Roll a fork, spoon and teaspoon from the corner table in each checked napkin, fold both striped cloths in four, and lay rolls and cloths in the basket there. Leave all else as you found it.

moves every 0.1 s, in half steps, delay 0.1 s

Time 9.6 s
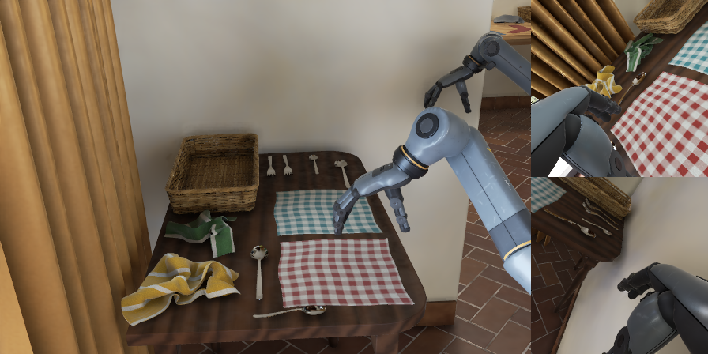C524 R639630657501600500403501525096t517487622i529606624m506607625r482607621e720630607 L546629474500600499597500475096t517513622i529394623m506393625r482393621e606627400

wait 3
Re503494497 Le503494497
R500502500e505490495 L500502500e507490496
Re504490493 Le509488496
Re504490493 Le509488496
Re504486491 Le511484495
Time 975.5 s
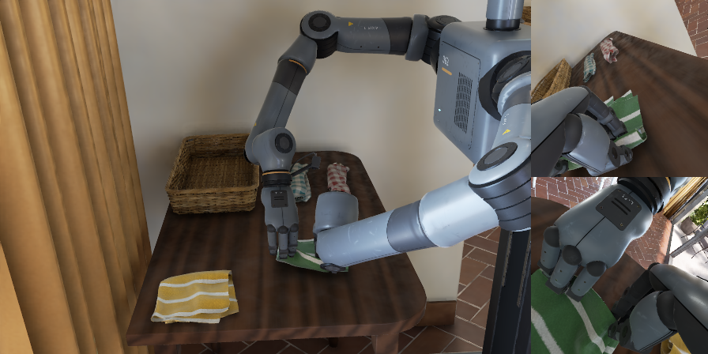C524 R506655497500599511503511401000t516536623i524552625m506554625r487548621e531557584 L529660492496599512498512401001t517464624i524445625m506448625r487447621e574576401

Lt500497499i499507499
Lt502484495i499509497m500506497
Lt503472489i499514494m500510494
Lt505463483i498519491m500512493
hold
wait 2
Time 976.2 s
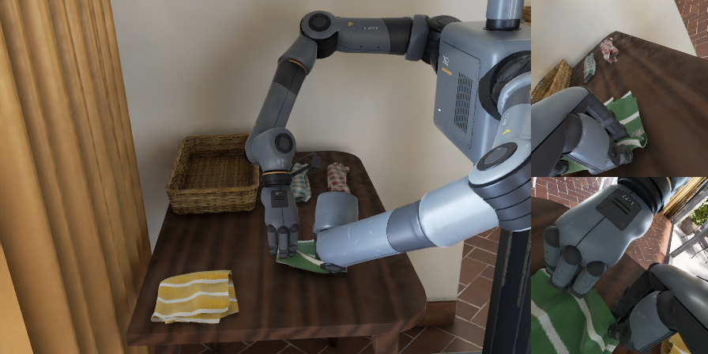C524 R506655497500599511503511401000t516536623i524552625m506554625r487548621e531557584 L529660492496599512498512401000t516465624i524448625m506450626r487451622e574576401

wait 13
R501480506498500500500 L501480512
R502460514496500500500 L503460522502498502500
R500454520494500501500 L501452528502496502500
R503456524494500501500 L499452530502496502500
R501460526 L499454528502496502500
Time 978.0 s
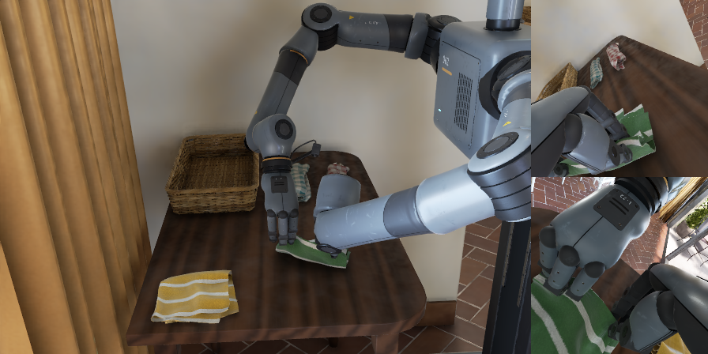C524 R506647500499600507503507400000t516536623i524552625m506554625r487548621e532553589 L530652497495599513500513401000t516465624i524448625m506450626r487452621e573573401

R499462528498500500500 L497456529
R497462530498500502500 L498458532502498504500
R496464533498500502500 L498458534
R496464535498500502500 L498458534502500504500
R494466535498498502500 L496460537502500504500
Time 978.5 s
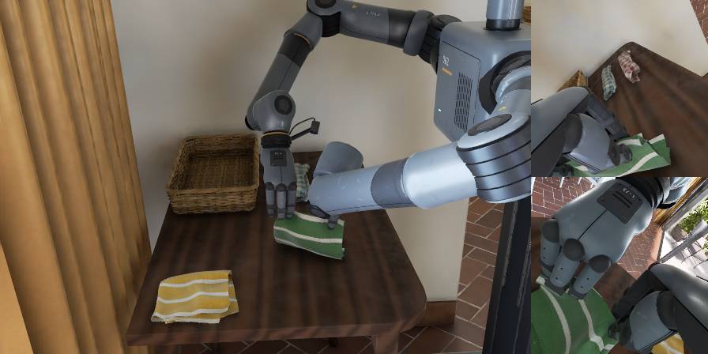C524 R506637508498600505503505400000t516536623i524552625m506554625r487548621e536547599 L529639506492599515502515401000t516465624i524448625m506450626r487452621e570567402

R494466533498498502500 L496460537502500504500
R492466531498500502500 L494460535502500504500
R492466531498500502500 L490462535503498506500
R490468531498500502500 L490462535505498506500
R488468532498500504500 L488462536505500506500
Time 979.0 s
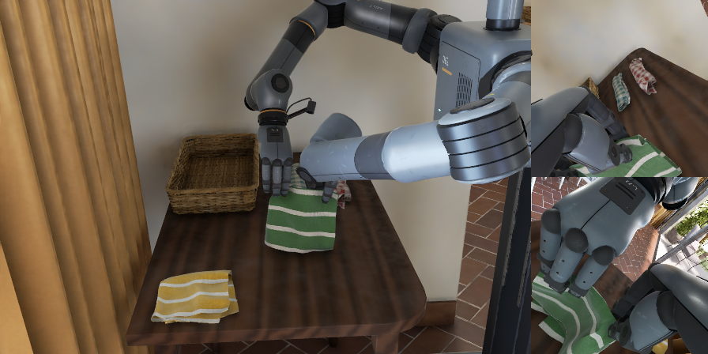C524 R503627517495600503503503400000t516536623i524552625m506554625r487548621e541543608 L527629516488598518501518402000t516465624i524448625m506450626r487452621e564563406

R484466532498500504500 L484464534505500506500
R482468532498500504500 L482464534504498504500
R482470532 L480464535504498504500
R482468532498500502500 L478464537505500506500
R481470530496500504500 L478468535505500506500
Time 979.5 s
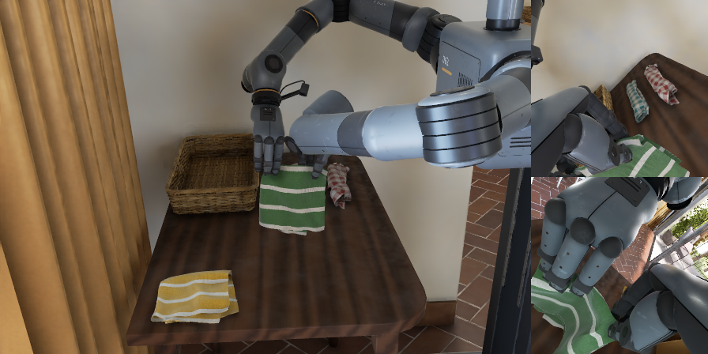C524 R499618526491600501503501400000t515536623i524552625m506554625r487548621e547540615 L522618526483596522501522403000t516465624i524448625m506450626r487452621e558560411

R488484519 L488482521
L497494506
hold
hold
hold
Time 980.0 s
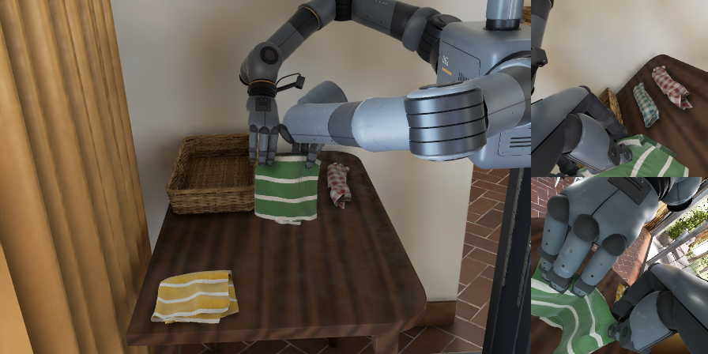C524 R496615529490599500503500400000t515536623i524552625m506554625r487548621e549540618 L520615530482596523501524403000t516465624i524448625m506450626r487452621e554559414

hold
hold
R502500500
hold
hold
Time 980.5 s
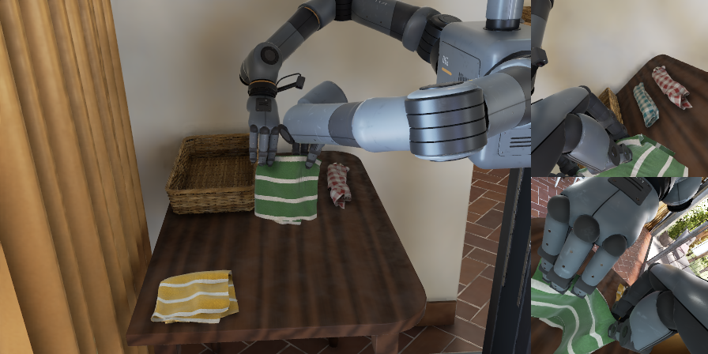C524 R497615529490599500503500400000t515536623i524552625m506554625r487548621e549540618 L520615530482596523501524403000t516465624i524448625m506450626r487452621e555559414

hold
hold
hold
hold
hold
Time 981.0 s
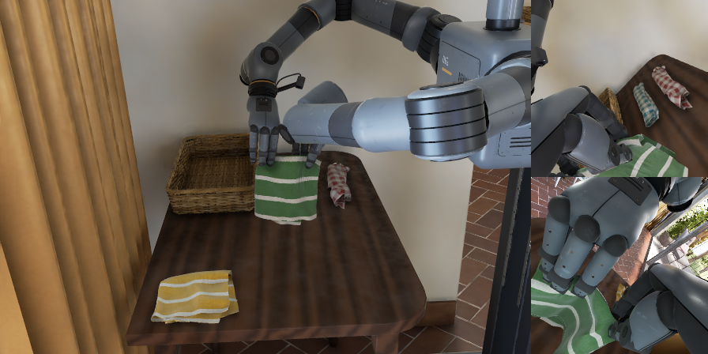C524 R497615529490599500503500400000t515536623i524552625m506554625r487548621e549540618 L520615530482596523501524403000t516465624i524448625m506450626r487452621e555559414

hold
hold
hold
hold
hold
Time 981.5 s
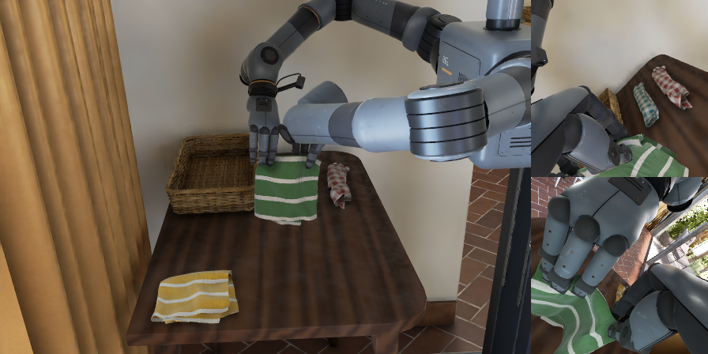C524 R497615529490599500503500400000t515536623i524552625m506554625r487548621e549540618 L520615530482596523501524403000t516465624i524448625m506450626r487452621e555559414

hold
hold
hold
hold
hold
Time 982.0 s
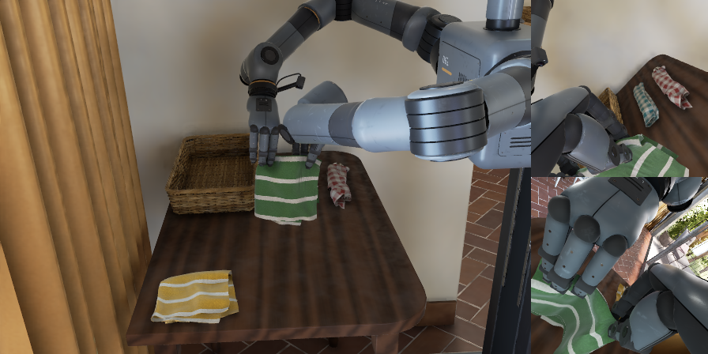C524 R497615529490599500503500400000t515536623i524552625m506554625r487548621e549540618 L520615530482596523501524403000t516465624i524448625m506450626r487452621e555559414

hold
hold
hold
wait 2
R486488518500500502500 L488488517502498502500
R474476535500500504500 L474476535505498506500
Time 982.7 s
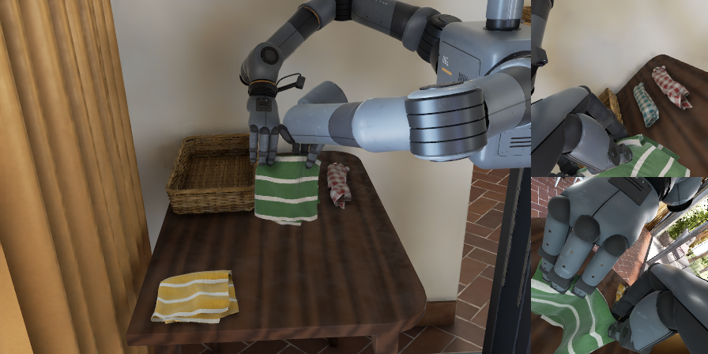C524 R496615530489599500503500400000t515536623i524552625m506554625r487548621e550540619 L520615530482595524501524403000t516465624i524448625m506450626r487452621e554559415

R469474542500500504500 L471474544507498507500
R467476544501500506500 L471476544507498507500
R469476542501500506500 L471476542505498506500
R468476540500500504500 L470476540505498506500
R470480540500500504500 L471480542507498507500
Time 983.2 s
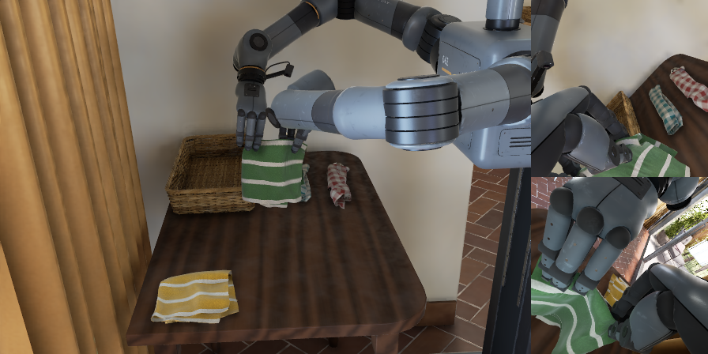C524 R487608541485599500503501400000t515536623i524552625m506554625r487548621e553540623 L511608542476593528501529404000t516464624i524448625m506450626r487452621e546557424

R469482542499500506500 L471484542507498507500
R467486544499500506500 L471486542507498507500
R469490544500500504500 L471490544507498507500
R469492544503500506500 L471494544507498505500
R469494544 L469496542507498505500
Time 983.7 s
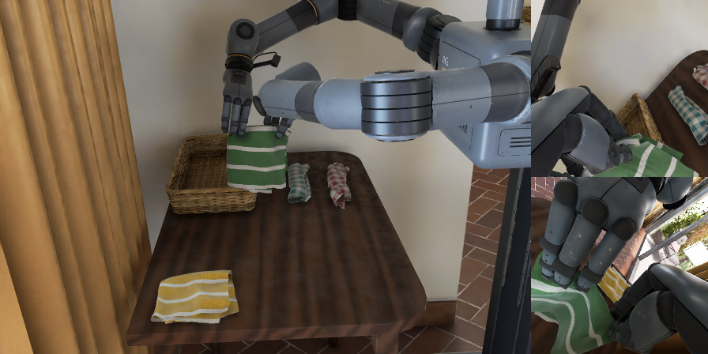C524 R479605552481598500503500400000t515536623i524552625m506554625r487548621e555541625 L503604552471590533501535406000t516464624i524448625m506450626r487452621e542558431

R467496544502500504500 L469496542507498505500
R467498542504500504500 L469498544507498505500
R465498544504500504500 L467498544507498505500
R465498544504500504500 L467496544507498505500
R467498544505500506500 L467496544507498505500
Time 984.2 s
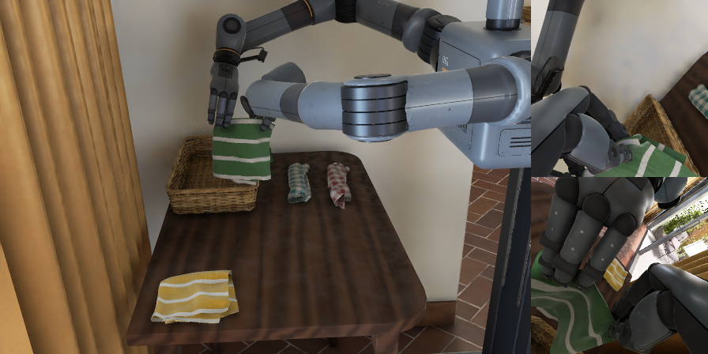C524 R470603564477597502504503400000t515536623i524552625m506554625r487548621e554543625 L494603564466586538501540409000t516464624i524448625m506450626r487452621e537562442

R467498544 L467498544507498505500
R467496546504500504500 L469498546507498505500
R467498546504500504500 L469498546506498503500
R469500544505500506500 L471500546506498503500
R471498546 L471500546507498505500
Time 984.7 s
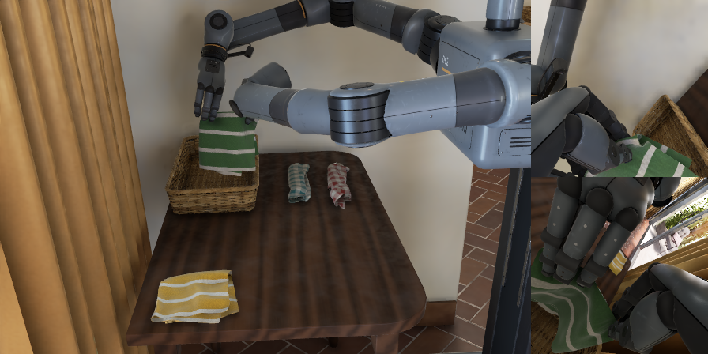C524 R461603577474596506504507400000t515536623i524552625m506554625r487548621e551545623 L485603577463583542502546411000t516464624i524448625m506450626r487452621e534569455

R473498545504500504500 L473500545507500505500
R473500547504500504500 L475500547507500505500
R475504549506500503500 L476504551507498505500
R474508553506500503500 L476508555
R476514555508500503500 L478512555504498504500
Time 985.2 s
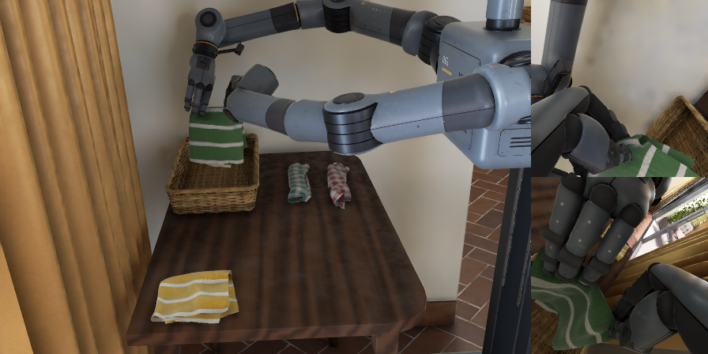C524 R452604591470595510504512401000t515536623i524552625m506554625r487548621e547550619 L476603592459579546501551414000t516464624i524448625m506450626r487452621e535578474

R478518553508500503500 L480514555504498504500
R483522546506500503500 L483518548504498504500
R486524540506500503500 L489524542504498504500
R492532533506500503500 L494530533504500504500
R495538525506500501500 L497536527504500504500e523524542
